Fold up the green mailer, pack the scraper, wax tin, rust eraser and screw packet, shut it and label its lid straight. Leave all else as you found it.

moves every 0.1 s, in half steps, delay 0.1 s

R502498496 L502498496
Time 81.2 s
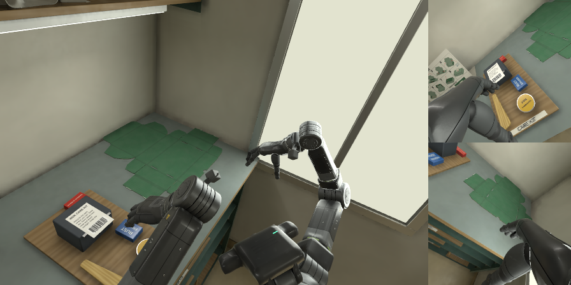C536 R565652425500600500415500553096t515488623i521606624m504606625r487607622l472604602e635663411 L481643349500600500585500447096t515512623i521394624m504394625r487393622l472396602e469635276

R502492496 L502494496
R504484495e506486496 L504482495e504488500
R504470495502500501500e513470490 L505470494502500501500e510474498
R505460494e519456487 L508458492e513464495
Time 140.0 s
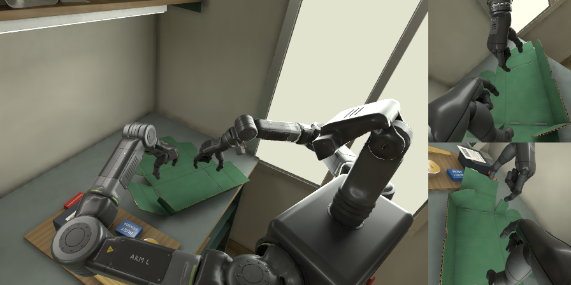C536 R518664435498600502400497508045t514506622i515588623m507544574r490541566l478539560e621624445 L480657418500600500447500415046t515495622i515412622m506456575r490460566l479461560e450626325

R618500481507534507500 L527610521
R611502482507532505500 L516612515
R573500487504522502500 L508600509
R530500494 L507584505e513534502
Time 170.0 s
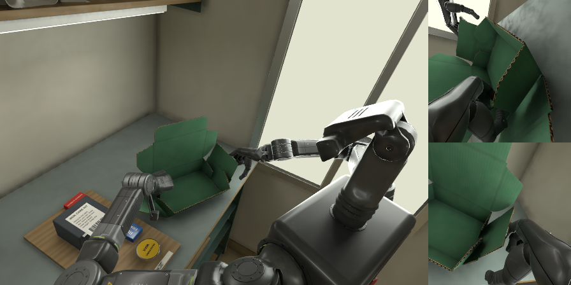C536 R544672442467594495442484580047t515504624i515589624m506543574r490540566l478539560e652627437 L471685419471584546416501446000t518463605i519449608m507455563r490457556l478458550e451643310

R481506453519498529500e505536490
R479506454519496532500e502540487
R479508460520494533500i501500500e505544485
R481508468518492535500
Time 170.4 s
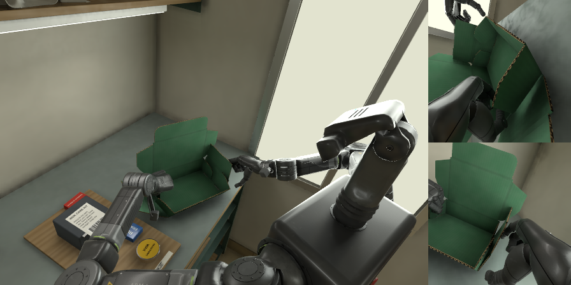C536 R540672433448585506446462575047t515504624i514590624m506543574r490540566l478539560e653634435 L471685419471584546416501446000t518463605i519449608m507455563r490457556l478458550e451643310

R480508472518490535500
R480508475518490535500
R477512475517494536500
R475512479513500534500i502498500
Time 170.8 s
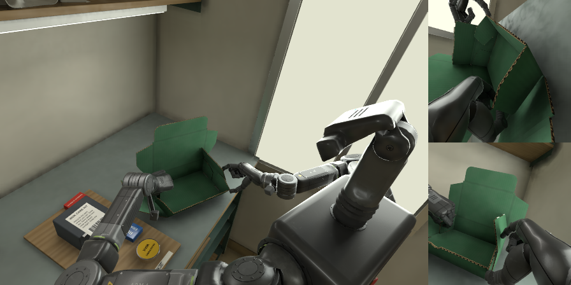C536 R536673428430570513454441566048t515504624i514591624m506543574r490540566l478539560e655644431 L471685419471584546416501446000t518463605i519449608m507455563r490457556l478458550e451643310

R475504493502504517500t497501500
R474496510492504497500t500500499
R474490524486502485500t499500500i502497500
R473492527485500481500
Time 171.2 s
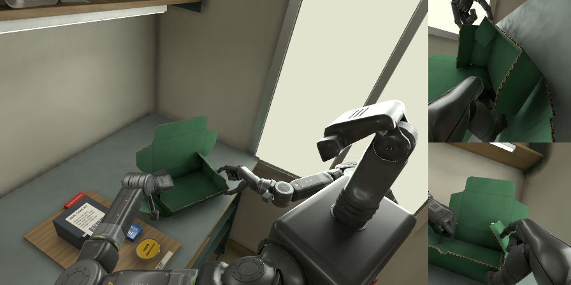C536 R531673427424563515461437567048t513503623i515590624m506543574r490540566l478539560e652652428 L471685419471584546416501446000t518463605i519449608m507455563r490457556l478458550e451643310

R470496530491498478500e469466531
R468498533497494476500t501503500
R471500524501490475500i500499501
R477504513501486472500
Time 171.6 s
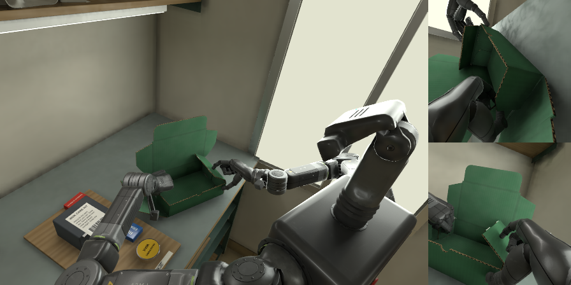C536 R527672432433573509451446569048t513503623i516589623m506543574r490540566l478539560e647646433 L471685419471584546416501446000t518463606i519449608m507455563r490457556l478458550e451643310

R480504505501484472500t501503500i499499501
R481506503500484470500
R481506503501484469500t502504499i500499500
R483508502501486469500
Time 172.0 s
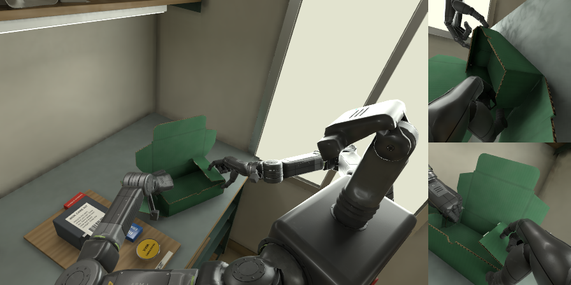C536 R525673432446584503436457563048t513503623i515589624m506543574r490540566l478539560e642639438 L471685419471584546416501446000t518463606i519449608m507455563r490457556l478458550e451643310

R483508502501488469500t501504499
R484510504501490466500
R486510505501490463500t500503500
R488512505500490462500t499503500e448454518
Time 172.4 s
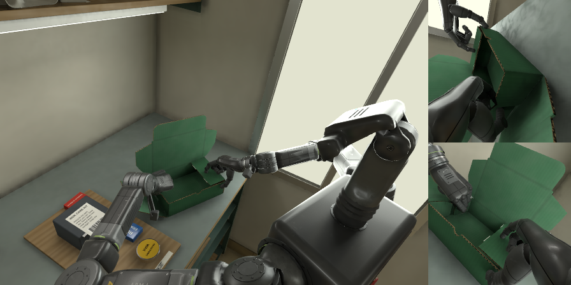C536 R523675432464593500424471557047t515505623i515590624m506543574r490540566l478539560e635632442 L471685419471584546416501446000t518463606i519449608m507455563r490457556l478458550e451643310

R493512507496498466500t498502500e450460514
R495512510494508470500 L496524498
R498512513494512470500
R498512513496514472500t498501500
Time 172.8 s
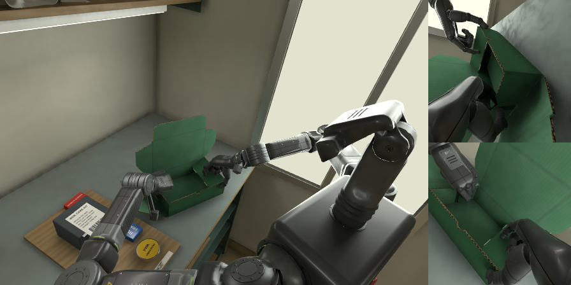C536 R523677432484599497420489558046t515506623i515589624m506543574r490540566l478539560e626625445 L471685419471584546416501446000t518463606i519449608m507455563r490457556l478458550e451643310

R502512514497516476500t497501500
R505510514499518482500
R506508516499520484500t497501500
R508506514499522487500
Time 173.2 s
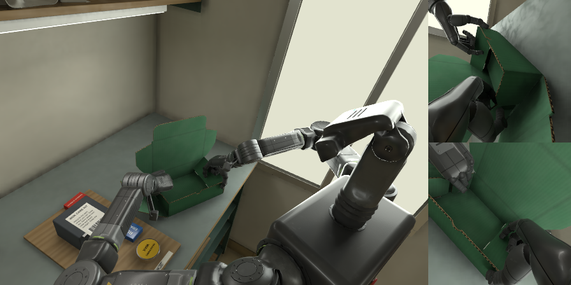C536 R524679433497600495425501566046t514505623i516588624m506543574r490540566l478539560e619623446 L471685419471584546416501446000t518463606i519449608m507455563r490457556l478458550e451643310

R508500514494520500500t497500500i498501500
R508496512488518514500
R509492510485518522500i497501500
R509490510485520525500
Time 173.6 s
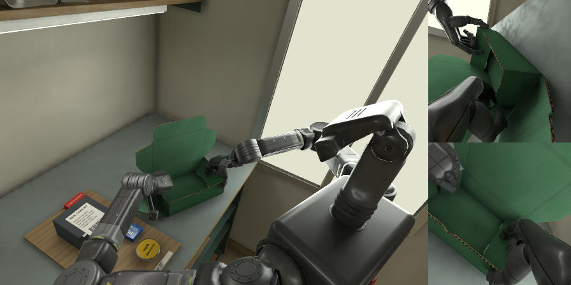C536 R524679434493599490434503575047t512505623i516589624m506543574r490540566l478539560e618624446 L471685419472584546416501446000t518463605i519449608m507455563r490457556l478458550e451643310

R508492509482520525500e545510496
R508492509482518525500t503500500
R510494507481512526500
R511496509481506526500t504500500
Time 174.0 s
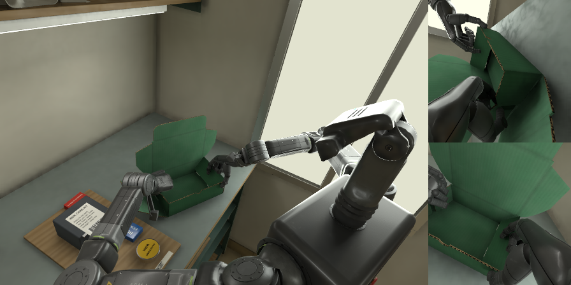C536 R525677434473595482443500582047t512505623i515590624m506543574r490540566l478539560e627626445 L471685419471584546416501446000t518463605i519449608m507455563r490457556l478458550e451643310

R509496510479502527500t501500500i498499500
R508496512479502527500
R508496512479502527500
R508496512481502526500
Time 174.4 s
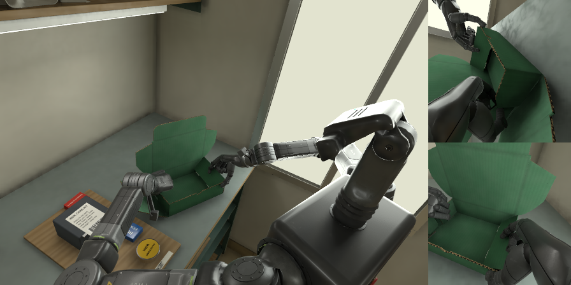C536 R525676434456584470444500583047t514504623i514589624m506543574r490540566l478539560e638630442 L471685419471584546416501446000t518463605i519449608m507455563r490457556l478458550e451643310

R507498510488500516500i499499499
hold
R501498507499502501500
R500498506
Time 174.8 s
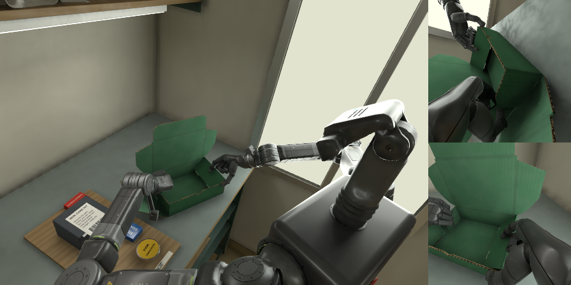C536 R526675434448577464443500582047t514504623i514589624m506543574r490540566l478539560e643632440 L471685419471584546416501446000t518463605i519449608m507455563r490457556l478458550e451643310

Ri499500500
Ri500501500
R500502506503500494500
R498508504509502486500t499501499
R498512504512502481500t498501499
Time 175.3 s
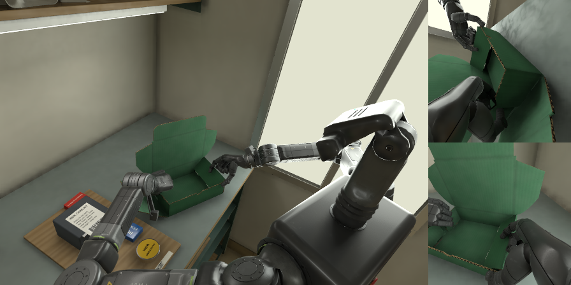C536 R526675434448577465444500583047t514504623i515589624m506543574r490540566l478539560e644632440 L471685419471584546416501446000t518463606i519449608m507455563r490457556l478458550e451643310

R499516501515502478500i499501500
R500520503515502475500t498502500e463486513
R500522503518502472500e457490512
R500522503521502470500t498501501i498501500e449490512
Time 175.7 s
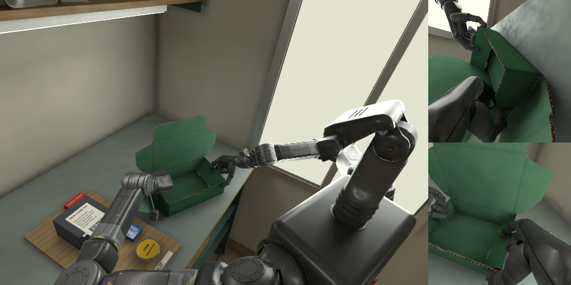C536 R526677435458586473444499583047t513504622i516589624m506543574r490540566l478539560e638631442 L471685419471584546416501446000t518463606i519449608m507455563r490457556l478458550e451643310

R499526501523502468500
R499528501520502468500 L497522500
R500528503515500472500t499503500i496502500 L497518500
R500530503512500475500 L497514500
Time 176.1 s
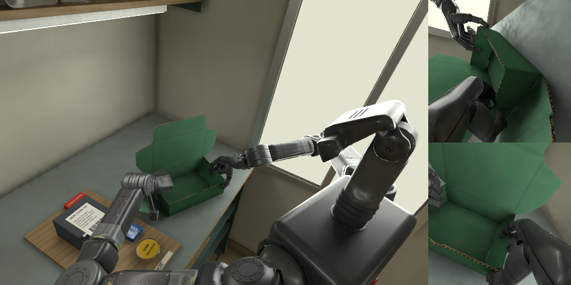C536 R527679435474596487445496583048t512503623i518588624m506543573r490540566l478539560e629629444 L471685419471584546416501446000t518463606i519449608m507455563r490457556l478458550e451643310

R501534501511502476500t499504500m499500502 L497510500
R500536500514502471500i495504499 L499504501
R500538500517502465500i494504499m500501503 L499496501
R497540500517502465500t499505500i495504499e429496497 L499492501
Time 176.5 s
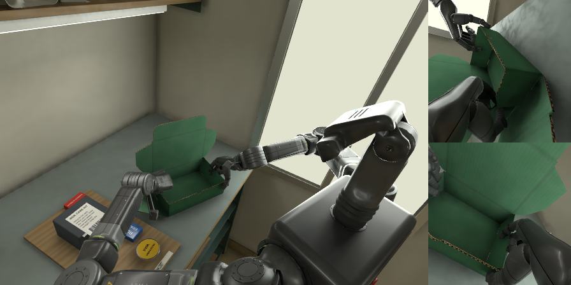C536 R527680436487599498445494583048t513503623i516587625m506543573r490540566l478539560e621627445 L471685419471585545416500446000t518463606i519449608m507455563r490457556l478458550e451643311

R499538499512502472500i496504499m500501504e442498496 L499492501
R499538499506502480500i495505499 L500494503
R499538499
R500538500496500490500t499506501i494506499m499500505
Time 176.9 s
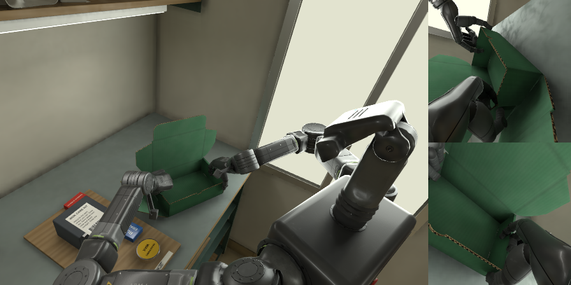C536 R527681436502599510445493583048t512503623i516588624m507544572r490540566l478539560e611625445 L471685418472585544416500446000t518462606i519449609m507455563r490457556l478458550e451643311

hold
Rt500506500i494506498
Rt501507500m498500506
Ri494507498
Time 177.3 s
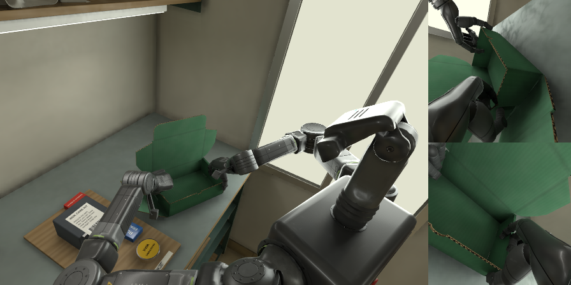C536 R527681436503599510445493583048t511503624i516588625m507543573r490540566l478539560e610625445 L471684418471585544416500446000t518462607i519449609m507455563r490457556l478458550e451643311

hold
Rt501508500i494507498
R501536501
R501534501 Lt502482487i504518485
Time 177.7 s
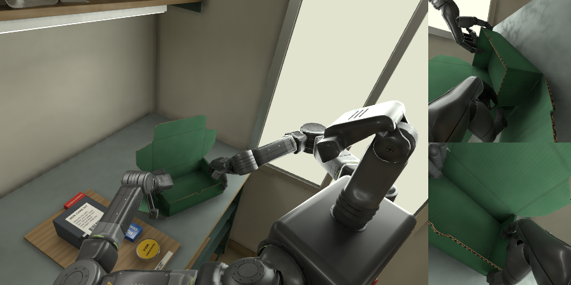C536 R526681435503599511445493583048t511503623i514589624m506543573r490540566l478539560e609625445 L471684418471585545416500446000t518462606i519449609m507455563r490457556l478458550e451643311

R500526500485500495500 Lt501493497i502507496
R500518497479502498500t503508500 L498498504t500501500i500499500
R501518499482502498500t503508501i498503500m500501505 L498492504t499501500
Ri502497501m500501503 L499480501499498499500t499502500i497498500
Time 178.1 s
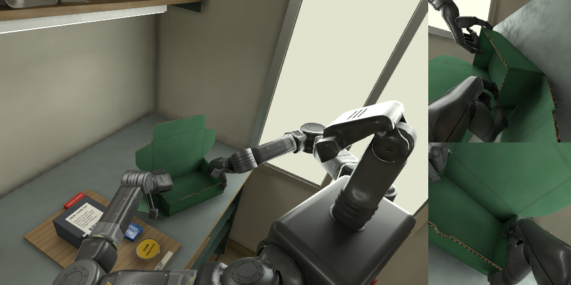C536 R526681434503600505444497583049t510505623i512595623m505543575r490540566l478539560e610625445 L470684418472585545416500446000t519463607i522449609m507455563r490457556l478458550e451642311

R504506502t501501500i503494501m500500501 L497440497495490491500t500502499i499498500
R503506500496500498500t501500500 L493404493492480483500t500506500i499493500m500500502r500501501l500501501
Rt501499500 L489384491490474477500t499510500i498488499m500501506r500501502l501503503e486446505
Rt501499500m500500499 L489394488488472475500t499514500i498484499r500502506l500501504
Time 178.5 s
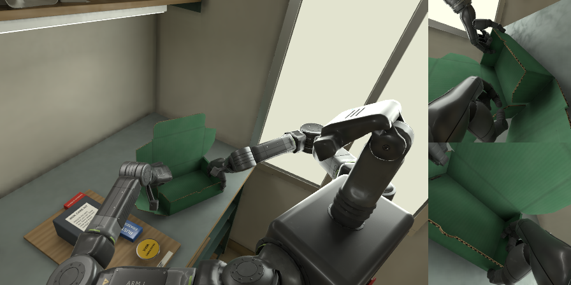C536 R526682435504600502445500584044t512508624i514590624m505543578r490540566l478539560e610626445 L469673418474588540420503441001t518466606i519445609m507455563r490457556l478458551e449638311

Rt502499499r500500501 L484424482490470477500t497515501i498483499m500500506r500501504l500501503
Rt502498500m501500498 L480456475494468479500t497515508i497483504m500500506l501500506
Rt502497500m501500498 L476482468495466480500t498514514i498483512r500502503l501501504
Rm501500498 L473494465497464481500t501512515i499488513r500502503l501500504
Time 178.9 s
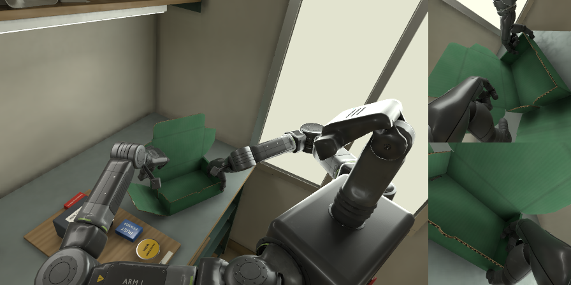C536 R526682435504600502445501584045t514506623i514590624m505543577r490540566l478539560e610625445 L466658414481594530435510425029t516484609i516424609m507456571r490459561l478461556e447631309

Rm501500497 L472502463498464480500t500505507r500501503l500500502
Rm501500497 L473504465498464480500t499501501m500500501
L473504465498464480500t498500499i500500501r500499501
L474504466497464481500t500501499r500499501
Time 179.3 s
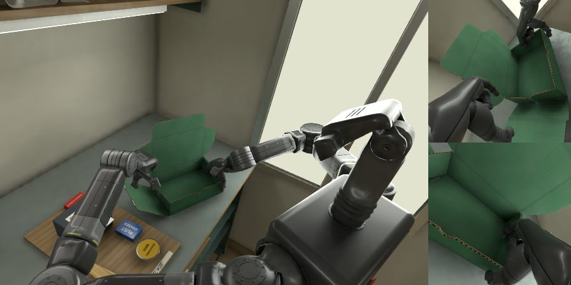C536 R525682435504600502445501583048t515504624i514590624m506544575r490540566l479539560e610625445 L460658407488596524457516411045t515494622i515412622m507456574r490461564l479461559e446630300

Rm502499498r499501501 L474504466497466481500r500499501
L473504465497466481500t499500500
L473504465498464480500t499500500
R507508499 L473504465498464480500t501500500
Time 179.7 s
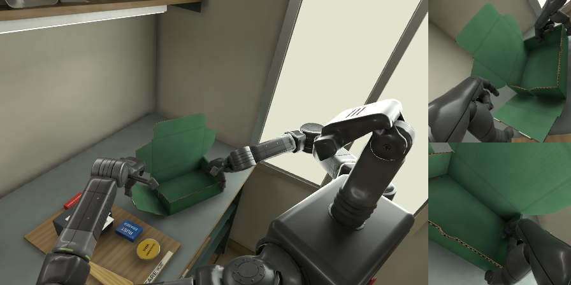C536 R525682435504600502445501583048t515504624i514590624m506544574r490540566l479539560e610625445 L455659400495598519482518403045t515495621i515412623m507456574r490460566l479461560e447630292

L473506465497464481500t501500500
Rm501499500 L472510463497464481500
Rm500499500 L473522465497464481500
L476538468498468483500
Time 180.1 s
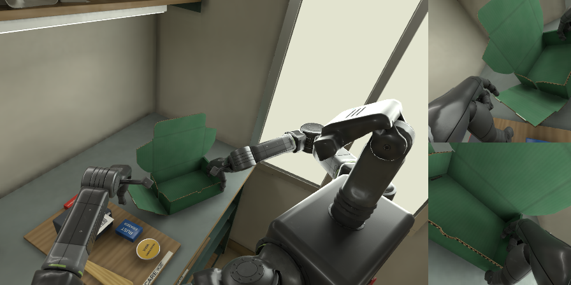C536 R525682435504600502445500583048t515504624i514590624m507544574r490540566l479539560e610625445 L449660393504598517509517402045t515494622i515412623m507456574r490460566l479461560e447628284

L484558480499478490500e507502475
L493570490499490496500
L501550499
L503520500
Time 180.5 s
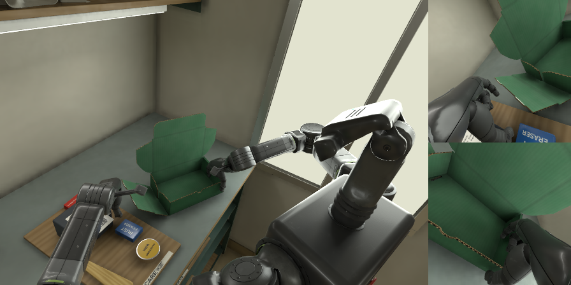C536 R525682435504600502445500583047t515504624i514590624m506543574r490541566l478539560e610625445 L445671389510598517526514404045t515494622i515412623m507456574r490460566l479461560e449629279

hold
hold
hold
Rr500499500
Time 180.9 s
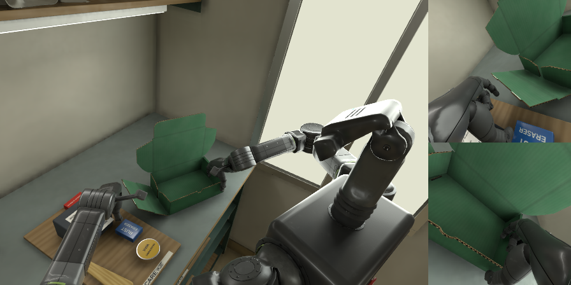C536 R525682435504600502445500584047t515504624i514590624m506543574r490540566l478539560e610625445 L445674388510598517526514404045t515494622i515412623m507456574r490460566l479461560e449630279

L504496502
hold
Rm500500501
L504498502
hold
Rm500501500
R507502499r500500499
R507488499
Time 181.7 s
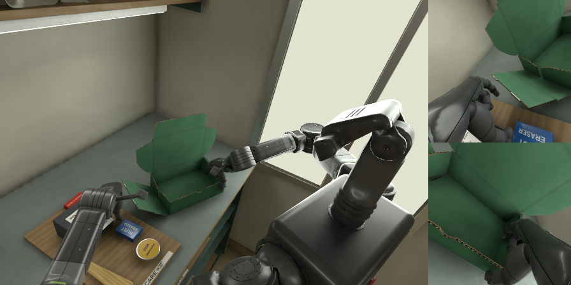C536 R525682435504600502445500583047t515504624i514590624m506543574r490540567l478539560e610625445 L446674389510598517526514404045t515494622i515412623m507456574r490460566l479461560e449630279

R506480503493500504500
R507480510487498518500
R509496513485498522500 L504496499500498500500
R509516510491498511500 L510496502
